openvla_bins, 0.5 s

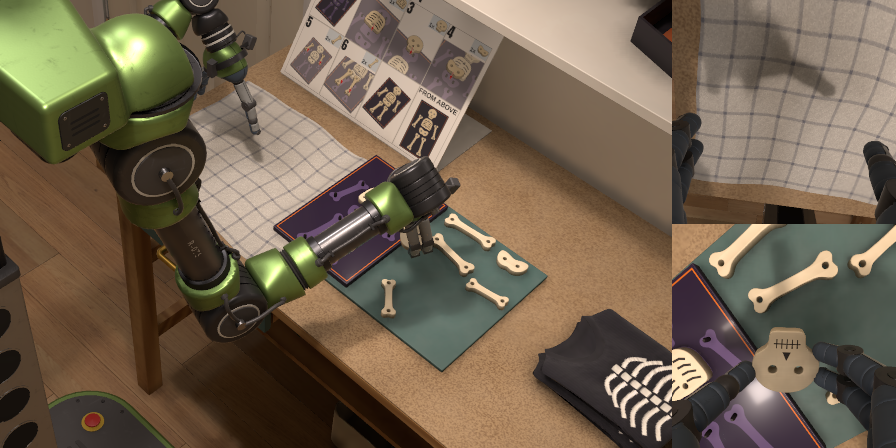R 134 16 1859, 11 57 81, 28 77 -58, 45, tips 0 -31 145, 12 31 147, -12 31 147. L -208 -216 1996, -8 68 73, 78 50 -38, 126, tips 0 75 145, 12 -74 147, -12 -74 147. Base. Camera 2248, 7 -67 -73

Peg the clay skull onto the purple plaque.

127 114 135 134 102 42 61 128 128 128 128 128 128 128 128 128 128 128 128 128 128 128 255 128 128 128 128 128 128 128 128 128 128 128 128
